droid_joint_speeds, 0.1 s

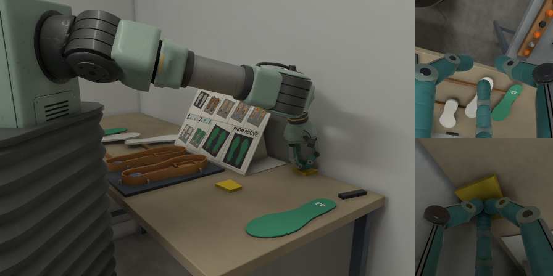R joints 52 66 -54 69 -140 87 79, 509 -620 825, 19 -18 -96, 25 96 -13, 3, tips 0 -10 147, 7 4 146, -9 5 147. L joints 95 57 -76 112 -130 134 101, 440 298 1046, 0 0 -100, -7 100 0, 29, tips 0 23 146, 20 -11 147, -19 -11 147. Torso joints 354. Base. Camera -524 -519 1176, 95 19 -26, 19 -98 -1

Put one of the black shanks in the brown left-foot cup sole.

[-0.17, 0.18, 0.03, 0.35, 0.04, -0.03, 0.22, 0.96, 0.000, 0.000, 0.000, 0.000, 0.000, 0.000, 0.000, 0.000, 0.000, 0.00, 0.00, 0.00, 0.01, 0.00, 0.00, 0.00, 0.79, 0.000, 0.000, 0.000, 0.000, 0.000, 0.000, 0.000, 0.000, 0.000, 0.000, 0.000, 0.000, 0.00]
